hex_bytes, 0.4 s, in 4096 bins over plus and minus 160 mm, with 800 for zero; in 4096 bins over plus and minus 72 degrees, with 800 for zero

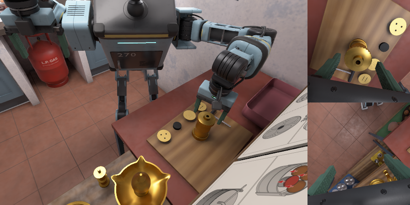R -313 304 469, 0 100 0, 99 0 11, 110. L 217 484 394, -1 100 -1, -82 0 57, 80. Base. Camera 628, 3 74 68, 100 -5 0

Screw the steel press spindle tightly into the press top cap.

8008008008008008000006E97CA6818298D762D465800800800
